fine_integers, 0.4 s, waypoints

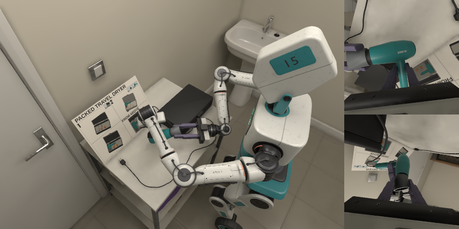R 464 144 161, 85 52 7, -51 85 -12, 45. L 581 142 131, 8 -40 -91, 81 56 -17, 28. Base. Camera 220 748 1106, 26 -57 -78, -90 -43 2
46410,14378,16084,-4986,14254,3449,4543,58116,14235,13118,12736,25464,-4738,2829,0,0,0

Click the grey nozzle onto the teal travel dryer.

47608,14970,15556,-4924,14784,2738,3556,57972,14143,13100,12676,25500,-4710,0,0,-1,-3
